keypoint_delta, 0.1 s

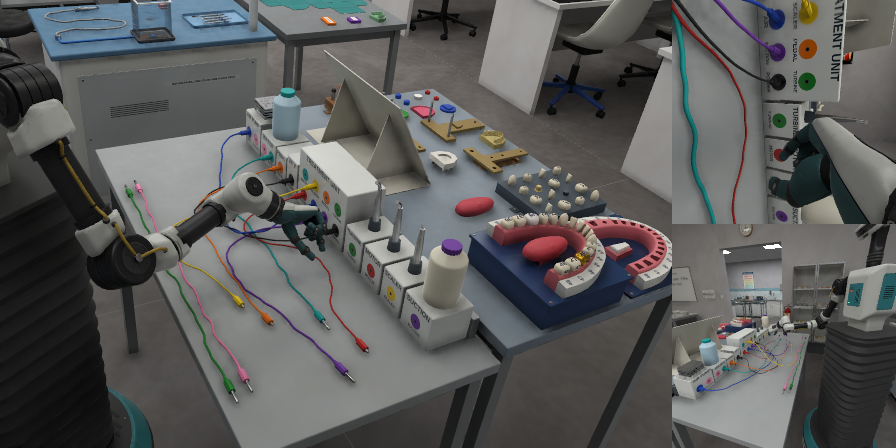R 37 925 1230, 57 72 -39, 56 0 83, 13, tips 15 27 125, 16 67 125, 6 43 74, -10 40 66, -21 39 59. Base. Camera 1022, 5 57 82, 100 -9 0

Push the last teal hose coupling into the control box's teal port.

R514508475482499485484499472t500501499i500500500m500500500r500500500l501500500 B500500500
